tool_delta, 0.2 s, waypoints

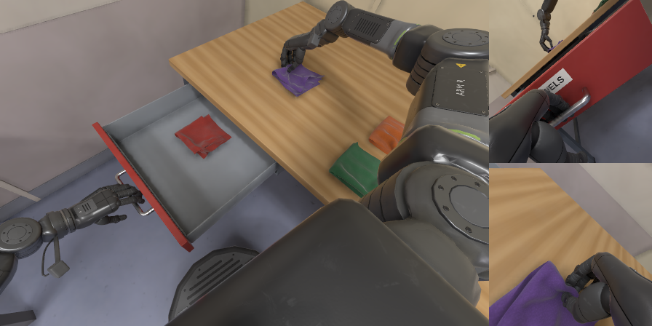R 192 467 664, -1 100 0, -75 -1 66, 0, tips 17 44 121, 22 59 126, 4 58 125, -12 53 122, -27 55 109. L -288 610 185, 31 91 28, -67 42 -61, 56, tips 15 -11 124, 21 -82 126, 4 -82 125, -13 -83 122, -28 -85 109. Base. Head -34 54. Camera 1282, 6 87 50, 100 -7 0

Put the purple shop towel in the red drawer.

R499498502501500500500t501514494i499487496m501496498r500500500l500499500 L500500500500500500501t500500500i500500500m500500500r500501500l501501500 B500500500
